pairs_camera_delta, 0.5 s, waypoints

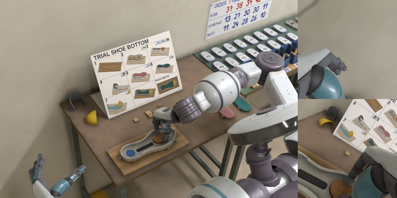R 52 149 1624, -5 75 66, -51 -58 63, 13, tips 22 35 153, 23 82 155, 9 55 82. L -283 213 1229, 26 -63 73, 97 20 -17, 119, tips 21 13 152, 30 -130 154, 6 -130 154. Base. Camera 1249, 3 -74 -67

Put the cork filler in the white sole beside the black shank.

R: position x=+0 y=+6 z=+5 grip=-4 thumb thumb_x=+0 thumb_y=+1 thumb_z=-1 index index_x=+0 index_y=-1 index_z=-1 middle middle_x=+0 middle_y=-1 middle_z=+4 | L: position x=+0 y=+0 z=+0
